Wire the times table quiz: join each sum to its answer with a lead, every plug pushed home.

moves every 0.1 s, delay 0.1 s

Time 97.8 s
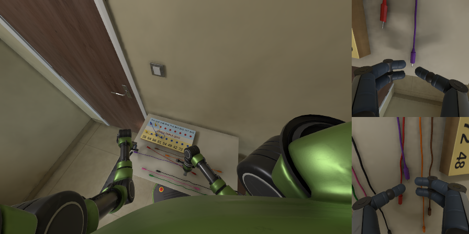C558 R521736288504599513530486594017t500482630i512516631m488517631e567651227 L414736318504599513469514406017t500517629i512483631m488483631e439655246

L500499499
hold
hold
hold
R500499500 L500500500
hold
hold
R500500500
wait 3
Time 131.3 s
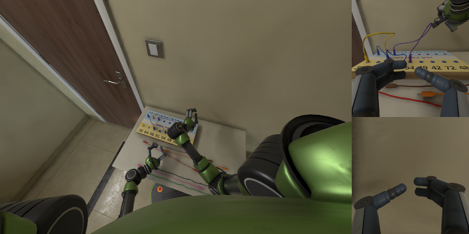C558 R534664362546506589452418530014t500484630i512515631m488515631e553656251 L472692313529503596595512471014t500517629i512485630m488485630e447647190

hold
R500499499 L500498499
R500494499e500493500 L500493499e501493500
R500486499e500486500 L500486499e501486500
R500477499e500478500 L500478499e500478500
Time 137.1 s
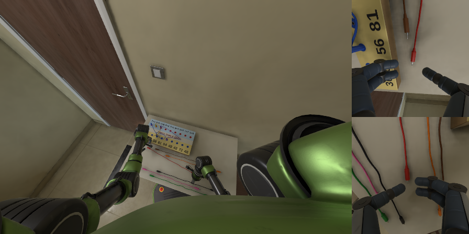C558 R537741276507599513546486587017t500482630i512517631m488517631e565645210 L440738328506599512453514413044t500531630i512470631m488470630e443653255

L500506494496500502500
L501513489493500504500
L501518485490500505500
L501520485490500505500
L501518489493500504500
L501517493
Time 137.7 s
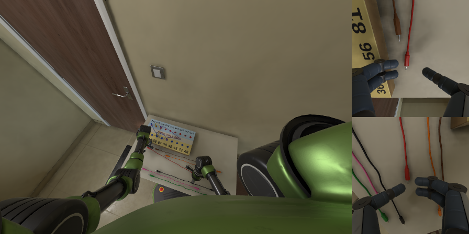C558 R537741275507599513546486587017t500482630i512517631m488517631e565645210 L440744324501600502453502412044t500531630i512470631m488470630e444651260

L500515497
L499514497
L497509494
L495505489
L495500490499500500500
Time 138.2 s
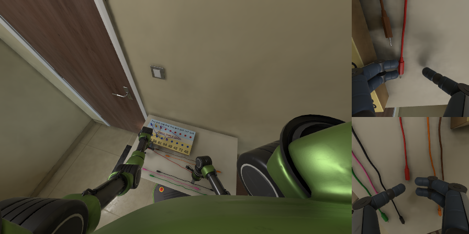C558 R537741276507599513546486587017t500482630i512517631m488517631e565645210 L439749323500600501452501412044t500531630i512470631m488471630e444651263

L497495494
L500489498
L502486501500500500500
L503487506503500498500
L503491510506500497500
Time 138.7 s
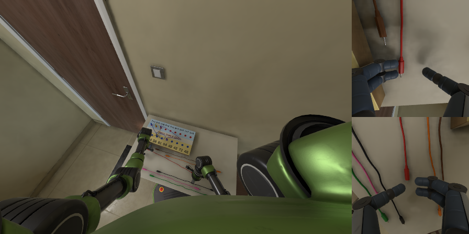C558 R537741275507599513546486587017t500482630i512517631m488517631e565645210 L439747321500600500452500412044t500531630i512470631m488470630e444652259

L503495509
L502498505
hold
hold
hold
L501500500t500492500i500508500m500508500
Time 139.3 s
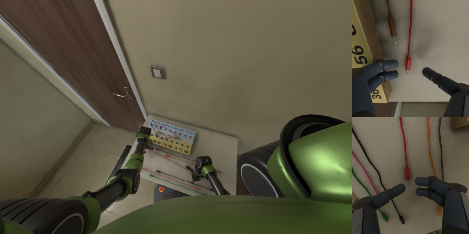C558 R537741275507599513546486587017t500482630i512517631m488517631e565645210 L440745324503600505453506412044t500531630i512470631m488470630e444652258

L502500500499499501500t500488500i500512500m500512500
L503500501498499501500t500488500i500512500m500512500
R499501500499501500500 L504500501497498501500t500495498i500503499m500503499
R494509503494503503500 L504500501497498501500t500497500i500502500m500502500
R489516506490504505500 L504502501t500496498i500503499m500503499
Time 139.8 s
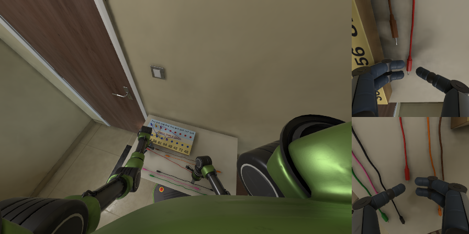C558 R536741276507599512547486587017t500482630i512517631m488517631e565645210 L441745324501600503454503411021t500519629i512481630m488481630e444652260

R488521506489504506500 L503507501498499501500t500490495i500509497m500508497
R490520505492503505500 L502512501498499501500t500498500i500501500m500501500
R495517502495502503500 L502513500t500503502i500499501
R498513501 L501512499m500498502
R500510499 L501509499t500503502
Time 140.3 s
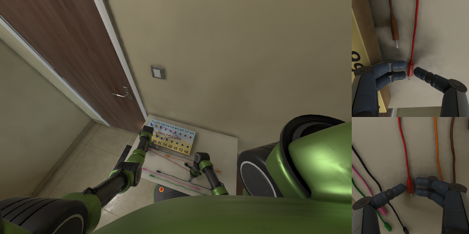C558 R533748277501600500551499586017t500482630i512517631m488517631e559649219 L442748324500600500455500411014t500516628i512484630m488485629e445650265

R500507500 L500510499m500498502
R500505500 Lm500498502
hold
R500502501 Lm500498501
L501505501
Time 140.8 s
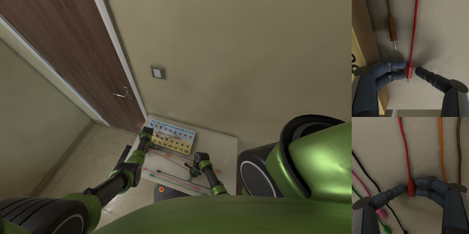C558 R533751278500600500551500586017t500483629i512517631m488517631e559650222 L442750325501600503455503411017t500518630i512484630m488484631e445650266

hold
hold
L500502499
L499499498
L499501497
L499504498
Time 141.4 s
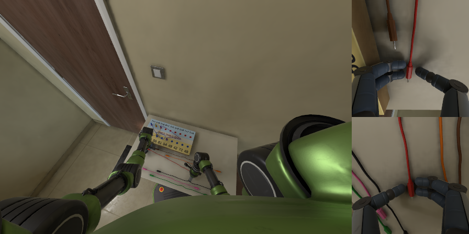C558 R533750278500600500551500586017t500483629i512517631m488517631e559650222 L441750324501600503455503411017t500518630i512484630m488483631e445650265

hold
Rt500499502
Lm500501500
hold
Lt500501501
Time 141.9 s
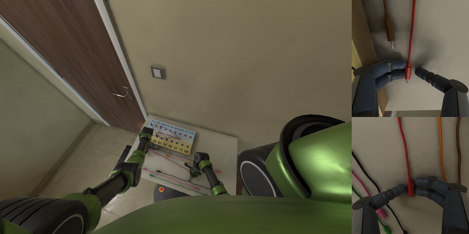C558 R532750278500600500551500586017t500483629i512517631m488517631e559650222 L441750324500600501455501411017t500517629i512484630m488482631e445650265

hold
hold
Rt500504501i500495500m500495500 Lt500496501i500504501m500506500
Rt500505500
Rt500505500i500495500m500495500 Lt500496501i500505500m500506499
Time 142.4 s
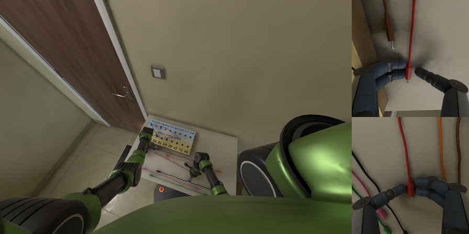C558 R532750278500600500551500586015t500483629i512516631m488516631e559650221 L441750324500600501455501411015t500516629i512484631m488484631e445650266

Rt500505501i500495500m500495500 Lt500496501i500506500m500506500
Rt500499501i500495500m500500499 Lt500501501i500506500m500501500
Rt500501500i500499499m500498499 Lt500499500i500501499m500502499
Rt500504497i500497497m500495497 Lt500495497i500503497m500504497
Rt500508495i500495496m500493496 Lt500491495i500505496m500506496
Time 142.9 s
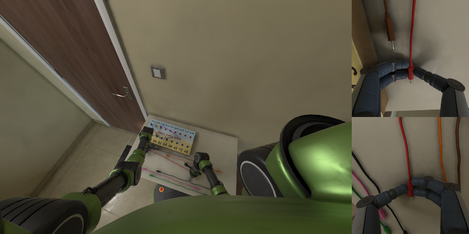C558 R532750278500600500551500586007t500487629i512510631m488512631e559650221 L441750324500600500455500411007t500513629i512490632m488489631e445649266

R500500500t500509495i500494497m500492496 L501500499t500491495i500506496m500507496
R499496500i500494497 L501497499i500507496
R498490501 L502491498
R497484501 L503484498
R497483501 L504483497
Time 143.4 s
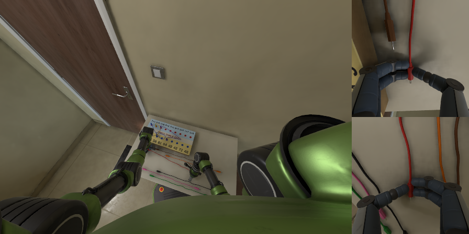C558 R532750277500600500551500586004t500489627i512510630m488511631e559650220 L441750323500600500455500411005t500511628i512490630m488490630e445650265

hold
L501494498
R499498500
L500499500
hold
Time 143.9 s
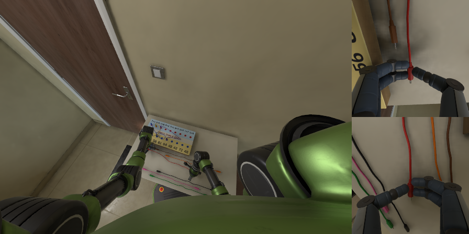C558 R532745278500600500551500586004t500489627i512510630m488511631e560649219 L442746323500600500455500411005t500511628i512490630m488490630e445651262

hold
R497489504503500504500 L500496498505496496500
R494478511506500508500 L499491498511491490500
R489471525509500513500 L498486498516486484500
R485472536511500516500 L497483499519482480500
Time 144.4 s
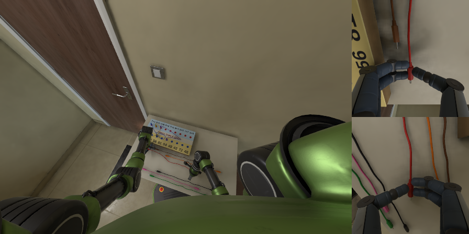C558 R530743279497600502551499586004t500489627i512510630m488511631e559649218 L442745323504600504458505409005t500511628i512490630m488490630e444652258

R482478550512500517500 L498481500519480477500
R481483559511500516500 L498480502518478476500
R481484563511499516500 L499479503517478475500
R481481561511499516500 L499478505516478475500
R479474551513500518500 L499478505516478474500
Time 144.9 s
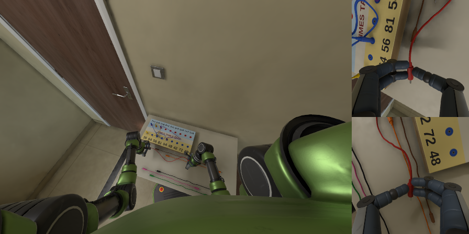C558 R524734299476595517552498586004t500489627i512510630m488511631e554651224 L442737324528590532491536407005t500511628i512490630m488490630e441656241

R477467541514500519500 L499478505515477474500
R475463531515500521500 L500478504515477474500
R474461528515500521500 L500477505514477474500
R473463529515500522500 L500477506514477474500
R472466533515499521500 L501478508513478473500
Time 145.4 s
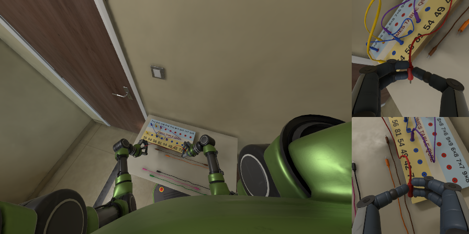C558 R514721317452581534552495585004t500489627i512510630m488511631e551653230 L443728327542568560534550420005t500511628i512490630m488490630e443656231

R473470540514499521500 L501478509513478473500
R473474545514499520500 L502477509512478472500
R474476548513500520500 L501476510512479472500
R474478549514500520500 L502475510512479472500
R475478548514500520500 L502474511512480472500
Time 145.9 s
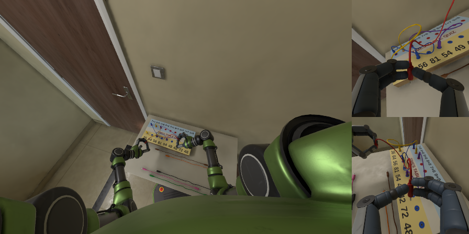C558 R502708334432556547553494585004t500489627i512510630m488511631e551655239 L443718331540540582573540445005t500511628i512490630m488490630e446656225

R475479548514500521500 L502473512511481472500
R476480546515500521500 L501470513511482472500
R477482544515500522500 L501467516511485474500
R480485537514500520500 L502464518511491483500
R485489528512500517500 L502463519511496492500
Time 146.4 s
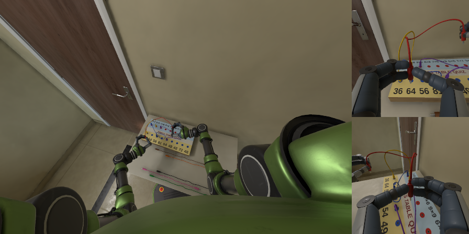C558 R491699355419521555555492583004t500489627i512510630m488511631e550656260 L443705338526511596596511473004t500511628i512490630m488490630e447656222

R491493517508500511500 L501472514508500499500
L501483507
hold
L500497499501500500500
hold
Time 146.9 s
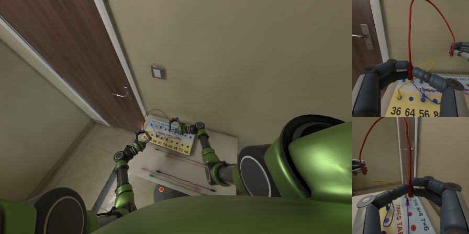C558 R488696361417506556556492583004t500489627i512510630m488511631e550655266 L444696342525502597596509475004t500511628i512490630m488490630e447656222

L500500499
hold
hold
hold
hold
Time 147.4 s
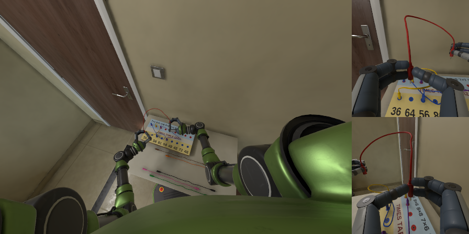C558 R488696361417506556556492583004t500489627i512510630m488511631e550655266 L444696342524502597597509476004t500511628i512490630m488490630e447656222

R500503499e500504500 L500503499e500504501
R500509499e500510500 L500510499e500510501
R500518499e500519501 L500519499e499519501
R500526499e500524502 L500527499e499525502
R500532499e500527503 L500532499e499528503
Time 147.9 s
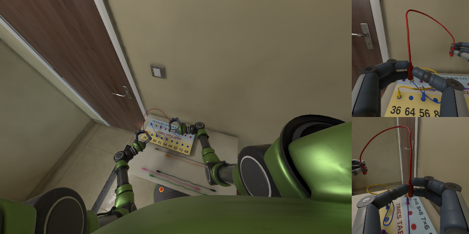C558 R488697361418506556556492583004t500489627i512510630m488511631e550655266 L444697342524502597596509475004t500511628i512490630m488490630e447656223

R501531499e500528502 L500531499e499528502
R501531499e500528502 L501530499e499528502
R501528499e500528501 L501528499e500528501
R500527499e500528501 L501527499e500528501
R500526499e500528500 L500526499e500528500
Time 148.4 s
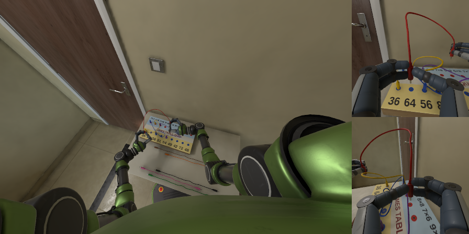C558 R488698361417506556556492583004t500489627i512510630m488511631e550655267 L444698342524502597596509475004t500511628i512490630m488490630e446656223

R500526499e500528500 L500526499e500528500
R500527499e500528500 L500527499e500528500
R500527499e500528501 L500528499e500528501
R500525499e500528500 L500525499e500528500
R500519499e500527497 L500519499e501527498
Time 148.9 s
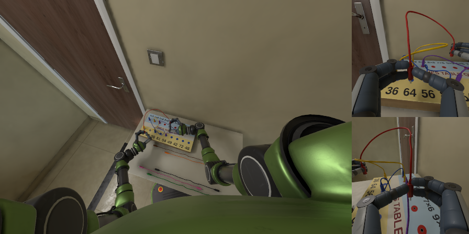C558 R488698361417506556556492583004t500489627i512510630m488511631e550655267 L444698342524502597596509475004t500511628i512490630m488490630e446656223

R500511499
hold
hold
hold
hold
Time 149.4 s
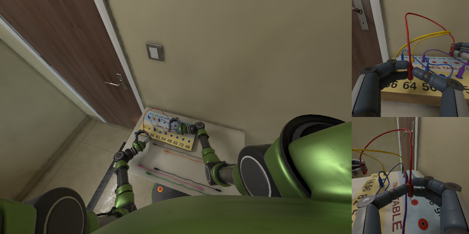C558 R488696361417506556556492583004t500489627i512510630m488511631e550656266 L444696342524502597597509476004t500511628i512490630m488490630e447656222

L500500500
hold
R493501504 L503501507
R481502512 L507503521
R470505518499500500500 L510505532500500499500
R467507521 L511508536
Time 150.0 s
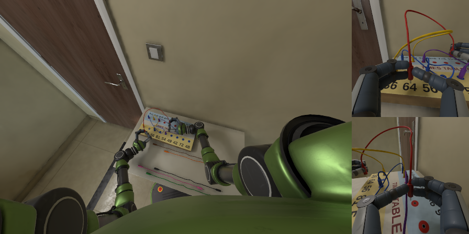C558 R486697362417506556556492583004t500489627i512510630m488511631e549655268 L444697345524502597597509476004t500511628i512490630m488490630e446656224

R472508517 L510508531
R481507511 L507506520500500499500
R490504505 L504503510
L502501503
hold
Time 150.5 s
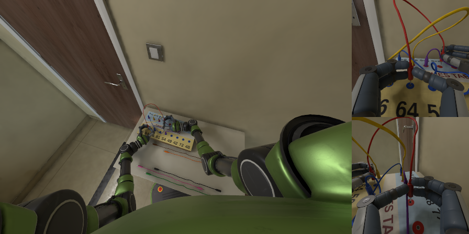C558 R476700368417506556556493583004t500489627i512510630m488511631e546653277 L448699356524501597597508476004t500511628i512490630m488490630e442656234

hold
hold
hold
hold
R500501499 L500501499
R500503499 L500503498
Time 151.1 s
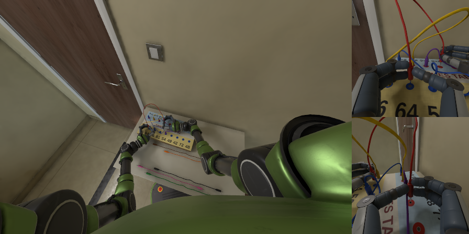C558 R475700369417506556556493583004t500489627i512510630m488511631e546653278 L448700356524501597597508476004t500511628i512490630m488490630e442656234

R500505499 L500506498
R500506499 L500507499
R501506499499500499500 L500507499
R502506498498500497500 L500506499499500500500
R502506498497500495500 L500506498498500501500
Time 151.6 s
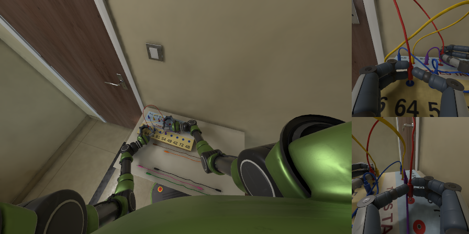C558 R475702369417507556556493583004t500489627i512510630m488511631e546653279 L448702356524501597597508476004t500511628i512490630m488490630e441656235

R503507497496500494500 L500507498
hold
L500504499499500500500
R501503499
hold
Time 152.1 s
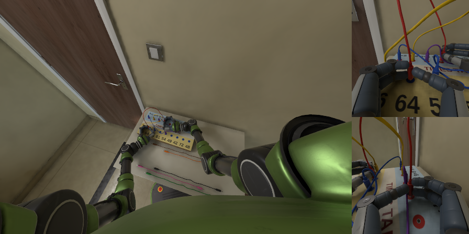C558 R476704369418513556555492583004t500489627i512510630m488510631e546653278 L448704356524503597597508476004t500511628i512490630m488490631e441656236

hold
R500505498501500499500t500509495i500492496m500492495 L501504499500500501500t500491495i500508496m500509495
R500508498502500498500t500514491i500488493m500488493 L501507499500500503500t500486490i500512493m500513492
R499510498503499497500t500514490i500487492m500487492 L502510499501501504500t500485490i500513493
R500512498t500514490 L502511499m500513492
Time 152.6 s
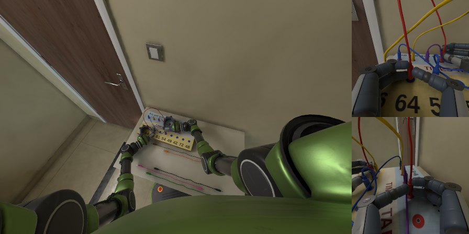C558 R476704369418513556555491583003t500490627i512511630m488510630e546653279 L448704356524503597597509476004t500511627i512490630m488490630e441656237

R500514498t500513491 L501511499500500502500
R500515498500500499500 L501512499m500514492
R500512499 L501513499
hold
hold
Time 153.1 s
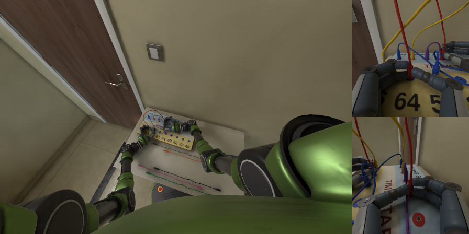C557 R475706370418513556554488583002t500491626i512511630m488510631e545652282 L448706357524502597596513475003t500510627i512489630m488490630e440656239

hold
hold
R500506498t500513492 L500506499
R500501498t500508495i500490495m500491494 L500501498t500491494i500510494m500509494
R500500498t500500501i500498498m500499498 L500500498499500500500t500499500i500502498m500501498
R501500498t500494503i500503500m500504500 Lt500506502i500496500m500496500
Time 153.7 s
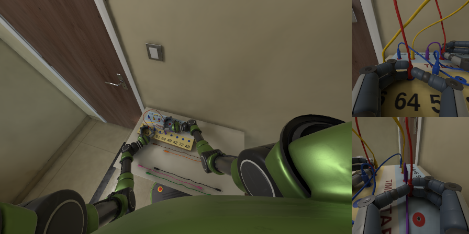C558 R476705369418514556554488583002t500491626i512511630m488510631e545653280 L448705357524504597596513475003t500510627i512489631m488490631e440656238

R505499495t500493503i500504500m500505500 L499499493t500506503i500496500m500495500
R511497491t500493503i500504500m500505500 L497498486t500506502i500497500m500496500
R522492483t500494502m500502500 L494492473t500503501i500498500
R531488477i500501500 L491487460t500501500i500499500
R527489480t500500501i500499500 L489484449i500501500m500501500
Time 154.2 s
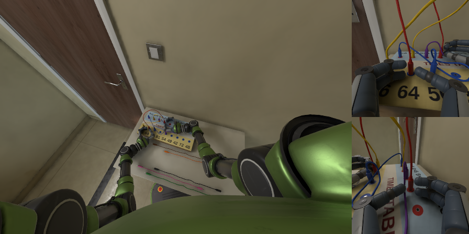C558 R482704364418514556554488583016t500482630i512516630m488515630e548655271 L447704349525504597596513475015t500517630i512484631m488484630e444656229

R517493487t500502500 L487483442t500499500i500501500m500501500
L486484438
L486486440
L490490456
hold
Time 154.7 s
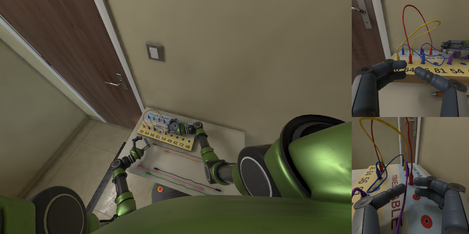C558 R486702361418514556554488583014t500484630i512515630m488515630e549655268 L441698328524504597596513475014t500516629i512485631m488485630e452655216

hold
hold
hold
hold
R513496490 L500499499
R525494483
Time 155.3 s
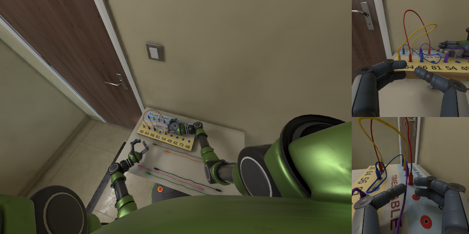C558 R486702361418514556554488583014t500484630i512515630m488515630e549655268 L440697324524504597596513475014t500516629i512485631m488485630e456654213

R525494483
hold
R505498495
hold
hold
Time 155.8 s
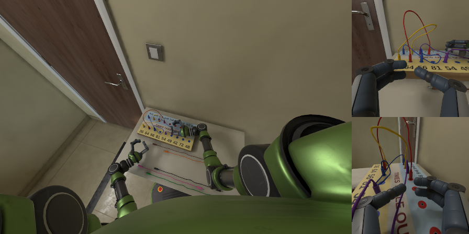C558 R492701357418514556554488583014t500484630i512515630m488515630e550656262 L440697324524504597596513475014t500516629i512485631m488485630e456654213

hold
hold
R501499499
R501499499
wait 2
R513496490
R526493482
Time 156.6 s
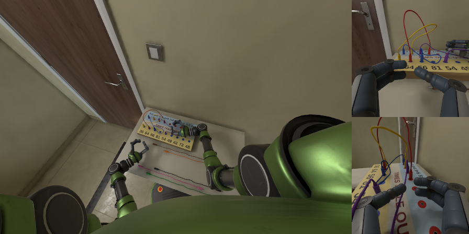C558 R492701357418514556554488583014t500484630i512515630m488515630e551656262 L440697324524504597596513475014t500516629i512485631m488485630e456654213

R537491474
R540491472
R541491471
R538491473t500500499
R528493481
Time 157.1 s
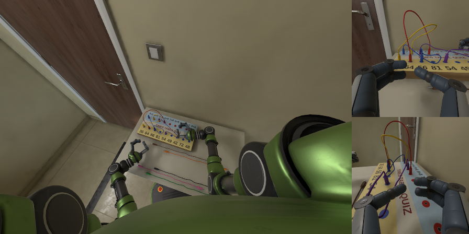C558 R505698348418514556554488583014t500484630i512515630m488515630e551656252 L440697324524504597596513475014t500516629i512485631m488485630e456654213

hold
hold
hold
hold
R500499499
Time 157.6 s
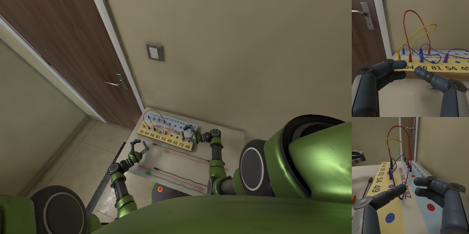C558 R512696344418514556554488583014t500484629i512515630m488515630e550656248 L440697324524504597596513475014t500516629i512485631m488485630e456654213

R500496499e500497499 L500496499e500497500
R500490499e500491499 L500490499e500491500
R500482499e500482500 L500482499e500483500
R500474499e500476499 L500474499e500476500
R500467499e500472498 L500467499e501472499
R500466499e500471498 L500466499e501471499
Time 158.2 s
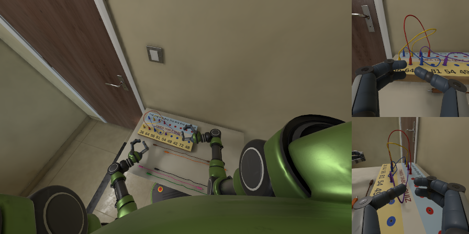C558 R512696344418514556554488583014t500484629i512515630m488515630e549656248 L440697324524504597596513475014t500516629i512485631m488485630e456654213

R500468499e500471499 L500468499e501471499
R500470499e500472500 L500471499e500472500
R500472499e500472500 L500472499e500472500
R500472499e500472500 L500472499e500472500
R500471499e500472500 L500471499e500472500
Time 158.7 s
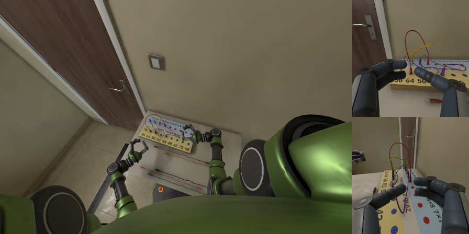C558 R512694343418514556554488583014t500484629i512515630m488515630e549656248 L440696324524504597596513475014t500516629i512485631m488485630e456654213

R500472499e500472500 L500472499e500472500
R500472499e500472500 L501472499e500472500
R500472499e500472500 L501473499e499472501
R500472500e500472501 L500472499e499472501
R500474500e500472501 L500475499e499472502
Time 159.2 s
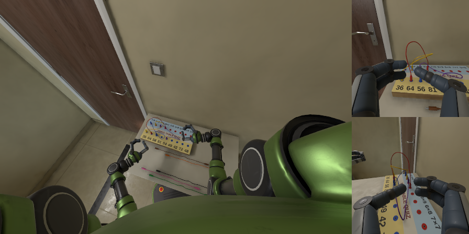C558 R512694343418514556554488583014t500484629i512515630m488515630e549656248 L440696324524504597596513475014t500516629i512485631m488485630e456654213

R500480499e501474502 L500480499e498475503
R500488499 L500488499
hold
hold
hold
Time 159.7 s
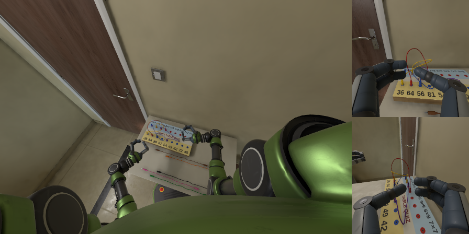C558 R512696344418514556554488583014t500484629i512515630m488515630e550656248 L440698324524504597596513475014t500516629i512485631m488485630e456654213

R510504495499501494500t500498500i500502500m500501500 L504498498497505505500t500503500i500497500m500497500
R520510491498503487500 L508499497494509511500t500509500i500491500m500491500
R531521485497504480500 L513502495490514518500
R538528481496504476500 L517507493488517523500
R542535477494504474500 L520512492487519525500
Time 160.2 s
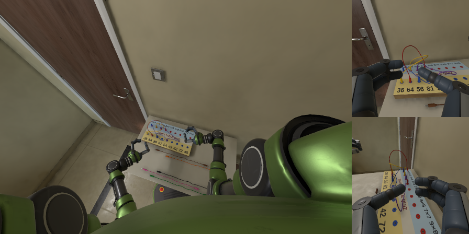C558 R518700341422526557555482582017t500482629i512516630m488516630e548656245 L443698323533514593591522465029t500524630i512478631m488478630e456654213

R545536475493504474500 L522516492486520526500
R546536472492504474500 L524519492486520526500
R547535470492503474500 L525520492486519526500
R547533466491502475500 L526522491486519525500
R547532464491502475500 L527523491486519525500
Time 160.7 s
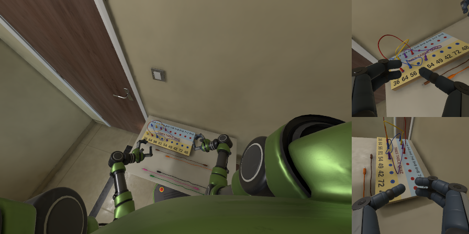C558 R539717329442559556550471582017t500482629i512517630m488516630e543655238 L454707320546548575562543434031t500525630i512476631m488476631e451654212

R547530461490502476500 L527525491486519525500
R548528460489502476500 L528526491487519525500
R549526459488501477500 L528527492487519524500
R550525460487501478500 L528527492487519524500
R551524459486500479500 L528528492486519524500
